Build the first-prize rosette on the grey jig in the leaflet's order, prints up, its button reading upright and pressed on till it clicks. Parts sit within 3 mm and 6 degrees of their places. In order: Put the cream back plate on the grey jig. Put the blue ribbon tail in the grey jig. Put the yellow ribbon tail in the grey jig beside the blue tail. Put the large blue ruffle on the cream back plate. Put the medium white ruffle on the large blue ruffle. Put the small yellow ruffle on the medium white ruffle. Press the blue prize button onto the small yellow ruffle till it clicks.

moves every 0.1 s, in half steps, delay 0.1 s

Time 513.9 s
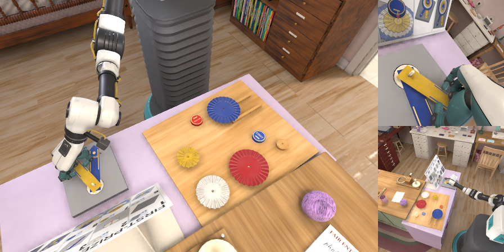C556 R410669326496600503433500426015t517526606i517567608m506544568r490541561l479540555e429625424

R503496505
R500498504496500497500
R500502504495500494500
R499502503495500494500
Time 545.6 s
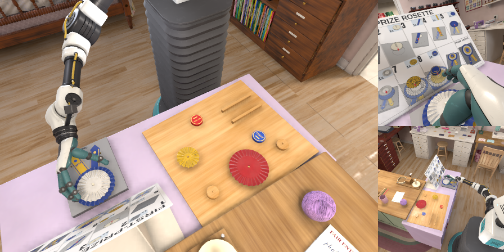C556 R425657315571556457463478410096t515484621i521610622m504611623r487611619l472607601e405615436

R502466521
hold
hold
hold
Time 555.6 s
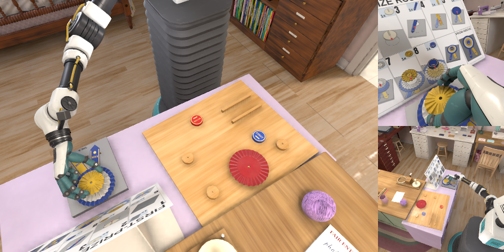C556 R424660313570565470468491406065t515506624i523582626m506590625r490543556l478542551e411616430

hold
R502496504502500499500
R502498504503500501500
R504500503
R504502503
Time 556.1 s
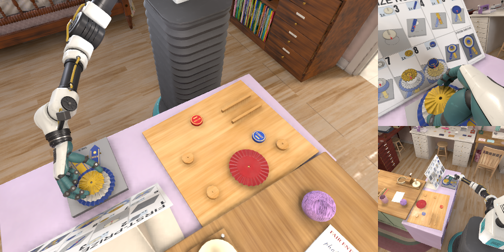C556 R424661313569566471468492406065t515506624i523582626m506590625r490543556l478542551e411615430

R502504504
R502504504
R502502504
hold
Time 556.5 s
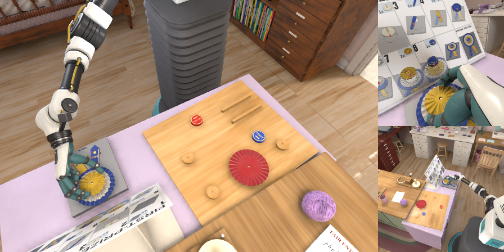C556 R424662313569566471468492406065t515506624i523582626m506590625r490543556l478542551e412616429

R503496505
hold
hold
Rm500492499
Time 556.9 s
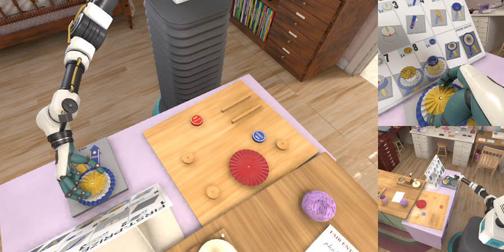C556 R424663313569566471468492406065t515506624i523582626m506590626r490543556l478542551e412616429

Rt500504500m500496500
Rt500499500m500501500
Rt500497500i500503500m500502500
Rt500496500i500505500m500504500
Rt500489500i500516500m500511500r500499502l500499502
Rt500488500i500516500m500512500r500499504l500499503
Rm500506500r500497505l501498506
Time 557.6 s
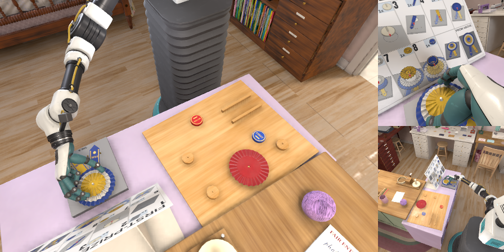C556 R424663313569566471468492406083t515498625i523593626m506598626r490542557l478542552e412616429

Rt500497500r500499506l500499503
R502490504r500500504
R502482504r500501503l500500502
R500472509r500500502
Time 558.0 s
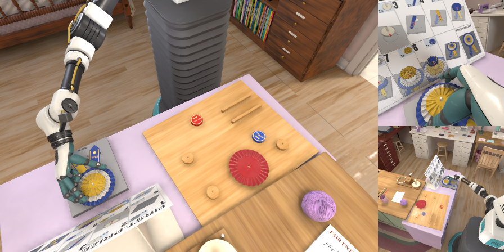C556 R424662313569566471468492406094t515492624i523601626m506601626r490541563l478540556e412616429

R498462514r500500502
R495456522l500500502
R494452525r500499501
R499462521
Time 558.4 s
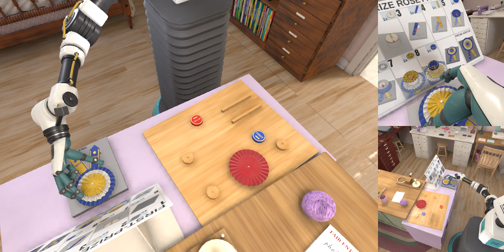C556 R423655316569566470468492406094t515492624i523601626m506601626r490541565l478540558e404611434

Rl501499501
R503492505
hold
hold
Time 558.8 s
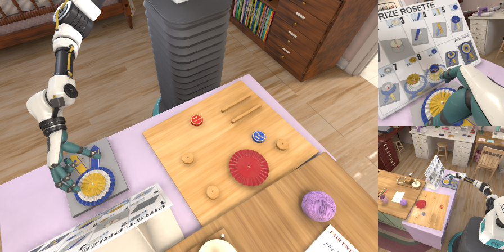C556 R423652317569566471468492406094t515492624i523601626m506601626r490540566l479539560e401609435

R526490507501486506500t500507500i500494500m500494500
R553482512503472512500t500511500i500489500m500489500
R583476519504458518500t500511500i500490500m500489500
R602478526504450522500t500509499i500491499m500490499
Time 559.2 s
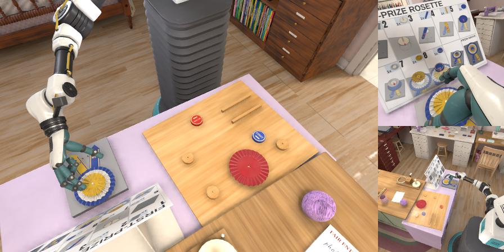C556 R427651319569569477477492403082t515499625i523595626m506596626r490540566l479539560e402609434

R616478528503446523500t500506500i500498500m500497499
R626480530501444524500i500498500m500496500
R635484534498444523500t500507500i500497500m500496500
R636488536495446522500t500516499i500491500m500492500r500500497l500500498
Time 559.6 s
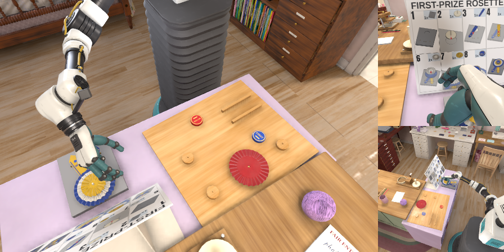C556 R453648325559581506519493402064t515508625i523588626m506587625r490540566l479539560e415616426

R637490538493448521500t500502500i500499500m500498500r500501500l501500500
R636492536491450522500t500495500m500502500r500500501l500500501
R638496537490450520500l500500501
R637498538489450519500
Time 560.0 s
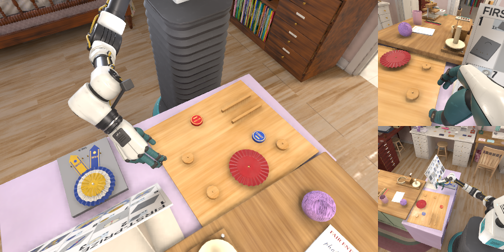C556 R480647333541589519554494416058t515512625i523585626m506584625r490540566l479539560e435624420

R637502540488450517500
R638504541486450516500t500499500
R638508541483450515500
R636510540482450513500
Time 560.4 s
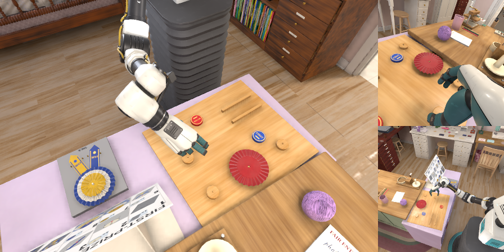C556 R507649341523595522580495440062t515509624i523586626m506585625r490540566l479539560e461627417

R636512540480448514500
R632514542479448512500
R628518542478446509500
R620522539477446507500
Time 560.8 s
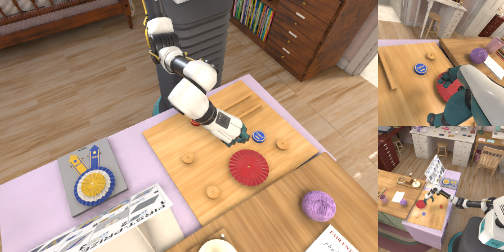C556 R533652348507599514596497473063t515508624i523586626m506585625r490540566l479539560e485623419

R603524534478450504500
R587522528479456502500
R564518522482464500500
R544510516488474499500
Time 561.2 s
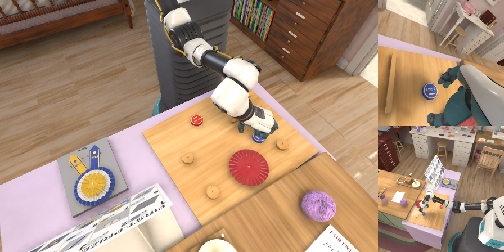C556 R553658354502600501600498507063t515508624i523586626m506585625r490540566l479539560e499617421

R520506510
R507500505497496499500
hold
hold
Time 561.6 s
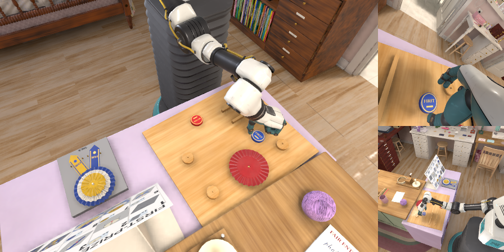C556 R557659355502600497599498516063t515508624i523586626m506585625r490540566l479539560e501615421

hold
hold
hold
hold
